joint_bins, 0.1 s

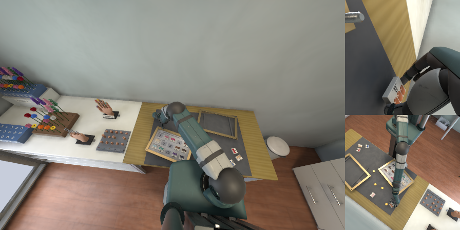R joints -35 83 75 -30 -55, 626 379 38, 64 -15 -75, 23 97 0, 25, tips 15 20 124, 15 75 125, 7 44 63. Torso joints 807. Base. Camera 12 181 967, 56 6 -83, 11 -99 0

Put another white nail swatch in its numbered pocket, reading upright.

126 117 151 118 131 25 128 128 128 128 128 128 128 128 128 128 128 128 128
